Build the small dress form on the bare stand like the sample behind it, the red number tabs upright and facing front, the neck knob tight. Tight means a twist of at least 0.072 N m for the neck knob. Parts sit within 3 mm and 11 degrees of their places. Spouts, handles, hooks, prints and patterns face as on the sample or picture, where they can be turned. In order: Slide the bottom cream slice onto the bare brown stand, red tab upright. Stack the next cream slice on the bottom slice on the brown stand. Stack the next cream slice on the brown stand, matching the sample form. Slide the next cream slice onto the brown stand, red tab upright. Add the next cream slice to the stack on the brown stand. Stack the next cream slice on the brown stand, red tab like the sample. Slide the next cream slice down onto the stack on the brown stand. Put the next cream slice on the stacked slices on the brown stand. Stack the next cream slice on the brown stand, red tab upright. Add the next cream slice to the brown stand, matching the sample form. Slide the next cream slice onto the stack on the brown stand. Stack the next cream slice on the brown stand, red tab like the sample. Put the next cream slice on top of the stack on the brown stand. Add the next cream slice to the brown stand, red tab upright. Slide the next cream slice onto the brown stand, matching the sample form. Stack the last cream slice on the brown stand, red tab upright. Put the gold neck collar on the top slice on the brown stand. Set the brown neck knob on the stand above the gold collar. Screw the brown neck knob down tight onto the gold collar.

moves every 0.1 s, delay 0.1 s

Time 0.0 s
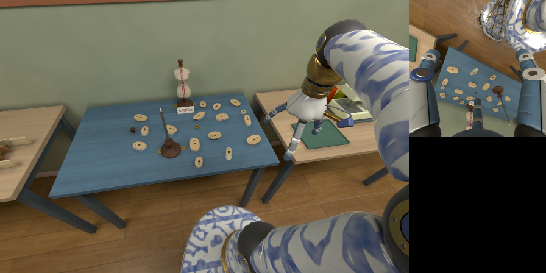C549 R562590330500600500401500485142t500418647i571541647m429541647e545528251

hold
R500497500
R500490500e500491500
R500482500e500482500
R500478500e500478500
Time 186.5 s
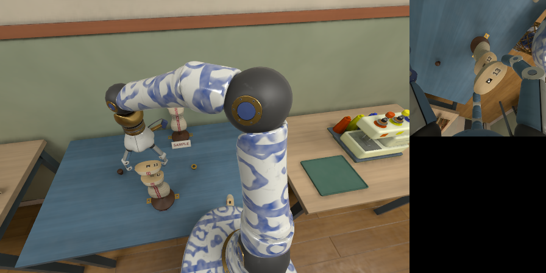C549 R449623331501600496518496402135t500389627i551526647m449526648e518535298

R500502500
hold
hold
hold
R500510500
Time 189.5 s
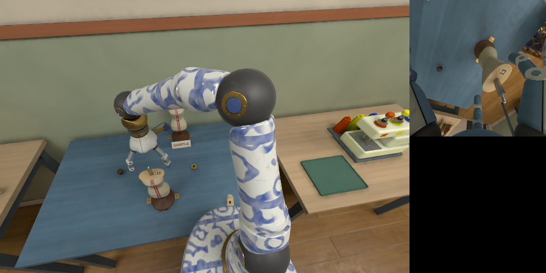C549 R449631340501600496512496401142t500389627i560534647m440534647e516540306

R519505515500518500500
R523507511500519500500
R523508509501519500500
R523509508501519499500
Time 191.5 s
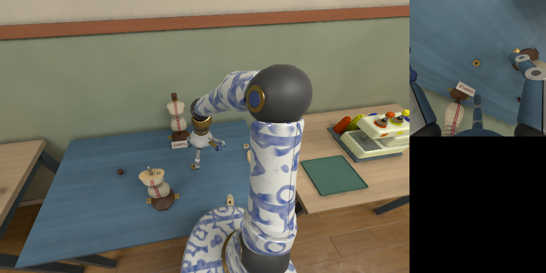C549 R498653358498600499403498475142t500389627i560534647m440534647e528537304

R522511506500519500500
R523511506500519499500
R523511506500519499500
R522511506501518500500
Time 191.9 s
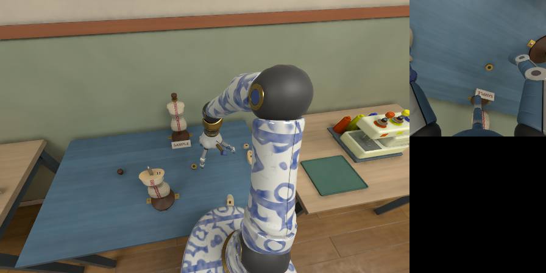C549 R508658361498600499400498504142t500389627i560534647m440534647e530539307

R522511505501518500500
R522511506500519499500
R522511506500519499500
R523511506500519500500
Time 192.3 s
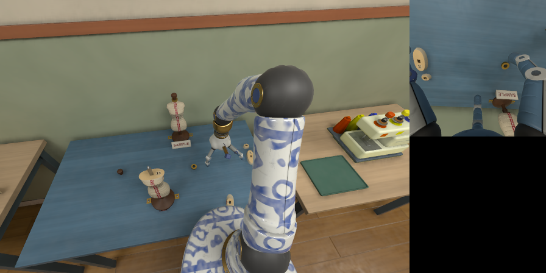C549 R517663363498600500405498532142t500389627i560534647m440534647e532541310

R523511506500519500500
R523510507500519499500
R522510507500518499500
R522510506500518500500
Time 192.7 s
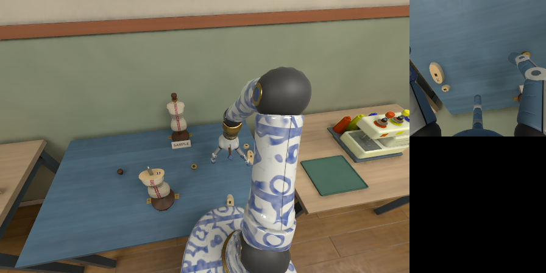C549 R527668366499600500419499558142t500389627i560534647m440534647e534544314

R523511506500519500500
R523510507500519499500
R523509507500519499500
R523509507500519500500
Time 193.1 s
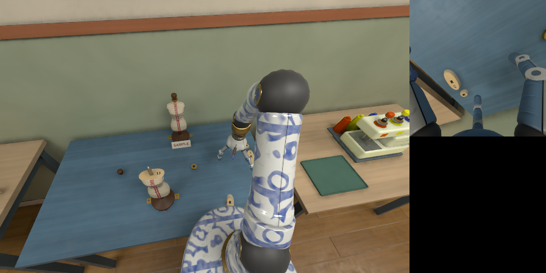C549 R538672369499600500439500579142t500389627i560534647m440534647e536547318

R523509508500519500500
R523509508500519499500
R523508508500518499500
R523507508500518500500
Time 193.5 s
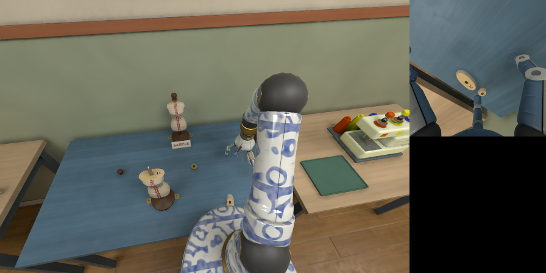C549 R548676372500600500464500593142t500389627i560534647m440534647e539551322

R524507508500519500500
R523506510500519500500
R522506509500517499500
R519510508501512499500
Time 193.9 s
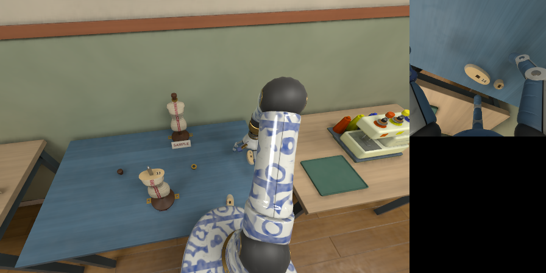C549 R558679376499600499492500600142t500389627i560534647m440534647e542556326

R514513507501507500500
R507509504
hold
hold
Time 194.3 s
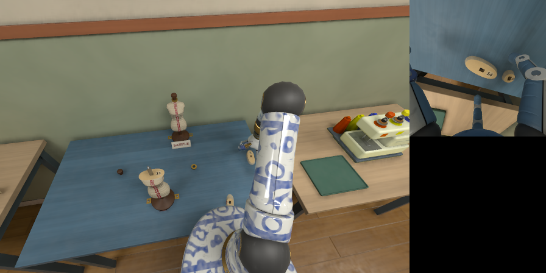C549 R563683379500600500501500600142t500389627i560534647m440534647e544559328

hold
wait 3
Ri488494502m511494502
hold
Ri489494501m511494501
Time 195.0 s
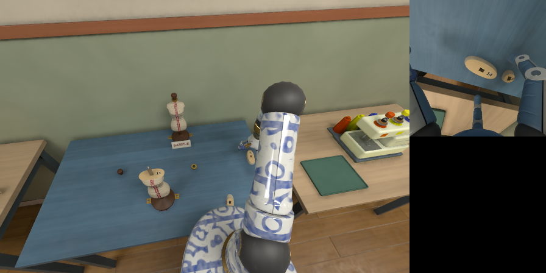C549 R563683379500600500501500600142t500389627i556532648m444532648e544559328

Ri489494500m511494500
Ri490494500m511494500
Ri491495499m510495499
Ri493496499m507496499
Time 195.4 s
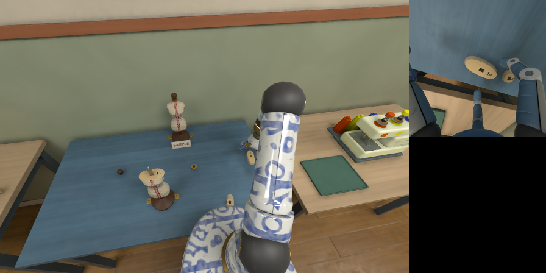C549 R563683379500600500501500600124t500389627i543525648m458525648e544559328

Rm505497498
Ri496498499m503498499
hold
hold
R502510499
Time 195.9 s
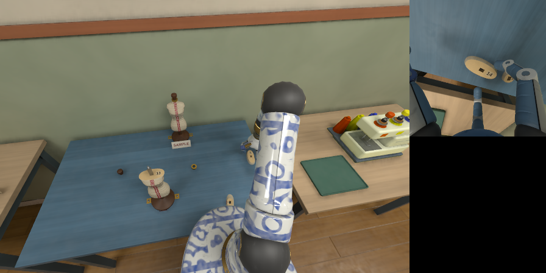C549 R563683379500600500501500600114t500389627i536521647m464521647e544559328

R503520498
R502520498
R500514499
R499507500
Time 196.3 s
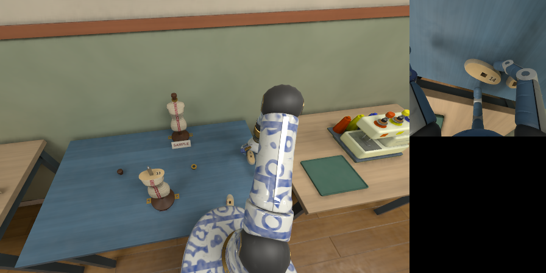C549 R564690378500600500501500600114t500389627i536521647m464521647e546564331

R500502500
hold
hold
Ri492495500m507496500
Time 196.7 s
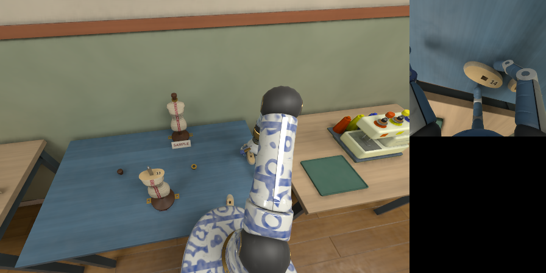C549 R564692378500600500501500600114t500389627i536521647m464521647e546564332

Ri496497502m504497502
Ri495497501m505497501
Ri494496500m506497501
Ri492496499m507496500
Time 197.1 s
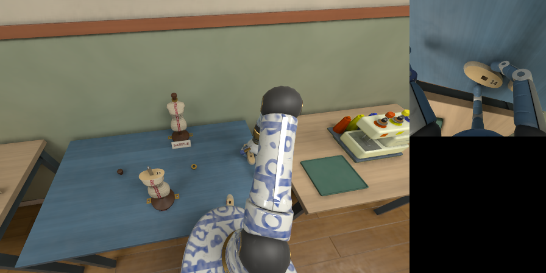C549 R564691378500600500501500600105t500389627i530517648m470518648e546564332

Ri492496499m507496499
Ri493496499m507496499
Ri493496499m508496499
Ri493497499
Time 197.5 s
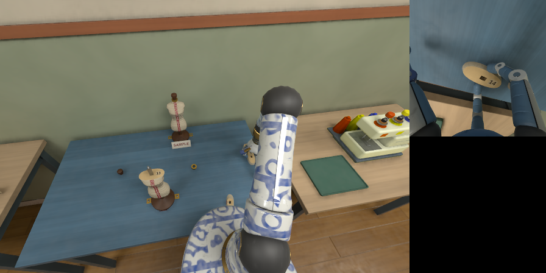C549 R564691378500600500501500600096t500389627i525513648m474514648e546564332

Ri492498499
hold
hold
R493490498500502500500
R485480496500504500500
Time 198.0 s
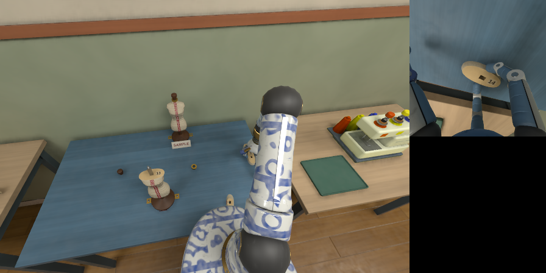C549 R562690377500600500502500600095t500389627i524512648m474513649e545563330

R474475493500507500500
R465473491499510500500
R460473489499511500500
R458475488499512500500
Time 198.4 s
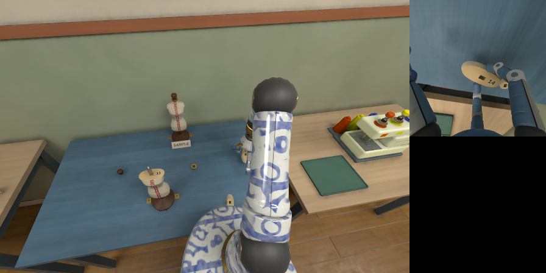C549 R548678374500600500515500599095t500389627i524512648m474513649e534553324

R458475488500512500500
R458475489500512500500
R458475489499512500500
R459475489499511500500
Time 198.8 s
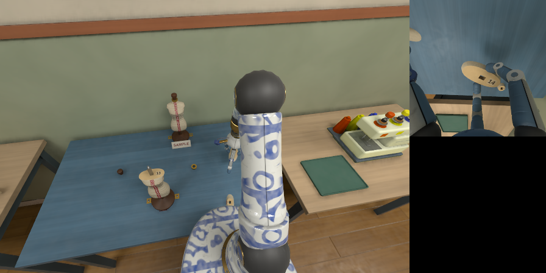C549 R530667369500600500534499594095t500389627i524512648m474513649e522545314

R460474489499511500500
R460472489499512500500
R460471489500512500500
R461470490500512500500
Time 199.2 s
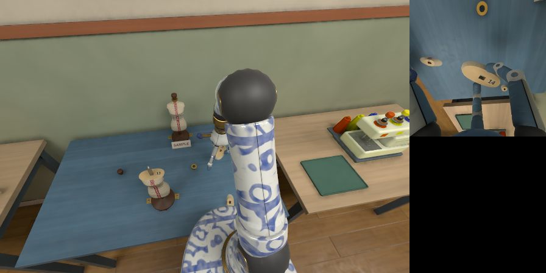C549 R512655364501600500550499587095t500389627i524512648m474513649e515539303

R463471490499512500500
R464472491499511501500
R469479492500509501500
R477487493500507500500
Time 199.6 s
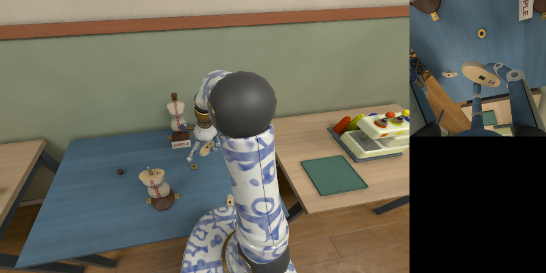C549 R496644360500600500563500577095t500389627i524512648m474513649e511535295

R488494497
R496498499
R500500500
hold
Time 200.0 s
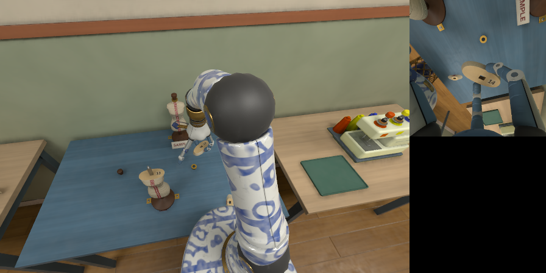C549 R493642359501600500566500575095t500389627i524512648m474513649e511535293

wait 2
B498498500
B493492500
B485485500
B477477500
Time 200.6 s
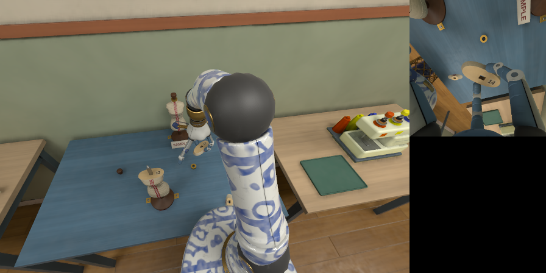C549 R493642359501600499566500576095t500389627i524512648m474513649e512535292

B472472500
B469469500
B468468500
B471470500
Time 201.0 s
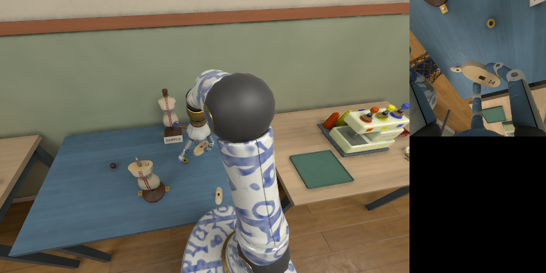C549 R493642359501600500566500576095t500389627i524512648m474513649e513535292

B475474500
B480480500
B487488500
hold
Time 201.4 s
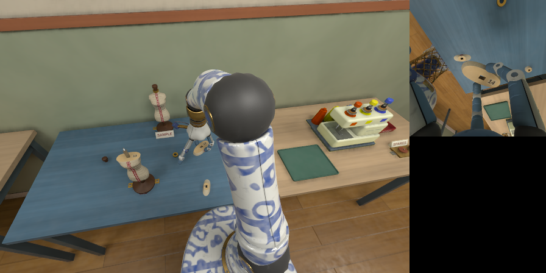C549 R493642359500600500566500576095t500389627i524512648m474513649e511535293

hold
hold
hold
R499498499500501500500
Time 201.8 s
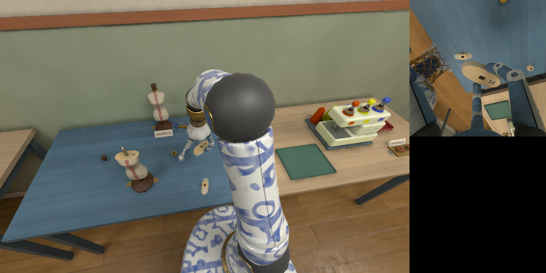C549 R493642359500600500566500576095t500389627i524512648m474513649e511535293

R488492496500504500500
R476485493500507500500
R465480489500510500500
R460478487500513500500
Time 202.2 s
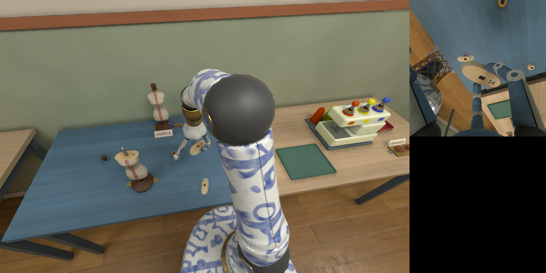C549 R486638357500600500571500570095t500389627i524512648m474513649e509534290

R457477486500514500500
R457478486500513500500
R457480486499513500500
R456480487499513501500
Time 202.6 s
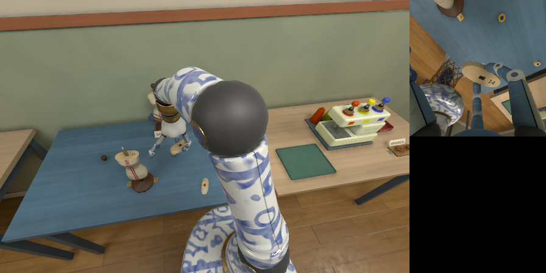C549 R467628351501600500584499554095t500389627i524512648m474513649e504534286

R456480488500513501500
R456480488500513500500
R455481489500513500500
R454482491500513501500
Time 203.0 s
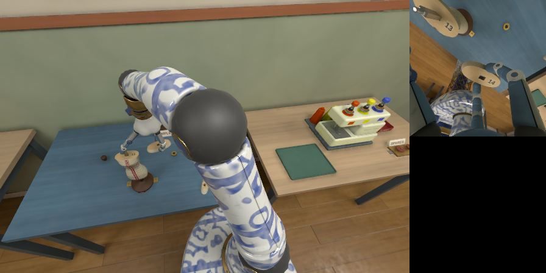C549 R448619346501600499593500536095t500389627i524512648m474513649e497537285

R453484493500513501500
R455487493500512500500
R463494492500509500500
R475500493500506501500
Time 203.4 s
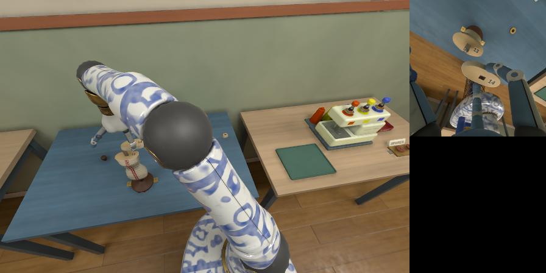C549 R428613342501600499598499518095t500389627i524512648m474513649e486544287

R488501496
hold
R500500500
hold
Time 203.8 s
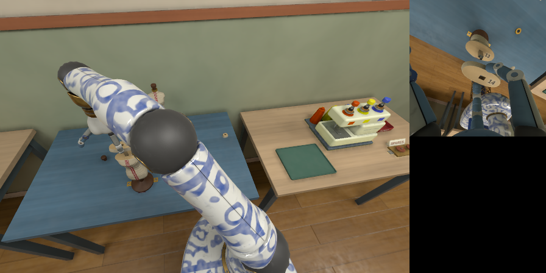C549 R423613340500600499599500515095t500389627i524512648m474513649e484545287

hold
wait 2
R495501506
R490502511
R490504511499501500500
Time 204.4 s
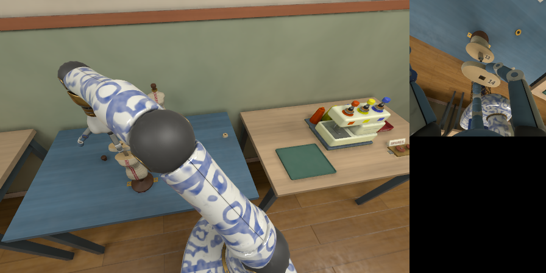C549 R421614343500600499599500515095t500389627i524512648m474513649e482548289

R493506509
R496507505
R498507502
R499507501
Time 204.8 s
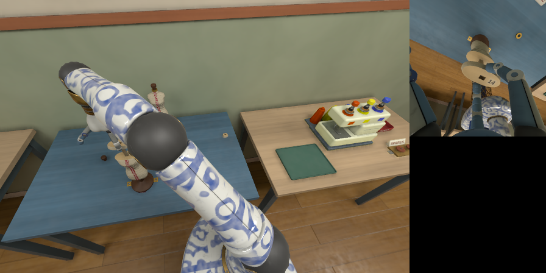C549 R419617345500600498599500514095t500389627i524512648m474513649e479551292

R500507500
R500507500
R501506500
hold
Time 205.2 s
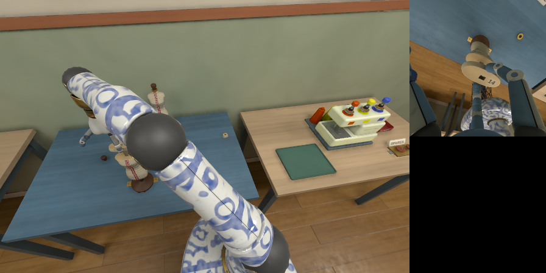C549 R419620346500600498599500514095t500389627i524512648m474513649e479552292

R500501500
hold
hold
R500505500
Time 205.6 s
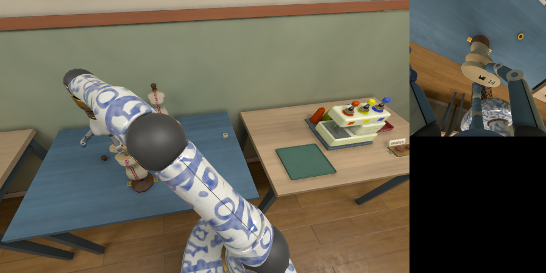C549 R419620345500600498599500514095t500389627i524512648m474513649e479552292

R500513500
R500521500
R501525500
R501522500
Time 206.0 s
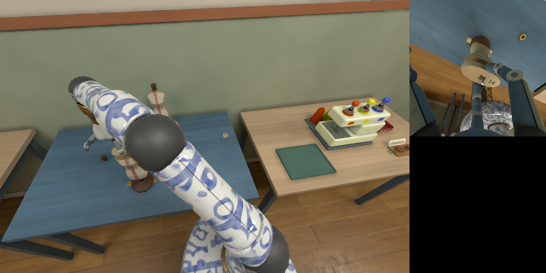C549 R419628346500600498599500514095t500389627i524512648m474513649e478553292

R500516499
R500508499
R500502500
hold
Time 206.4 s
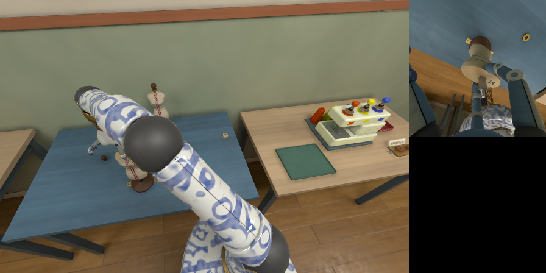C549 R419633346500600499599500514095t500389627i524511648m474512649e477553292

hold
Ri507504500m493504500
Ri506503500
hold
Ri506504499m494504499
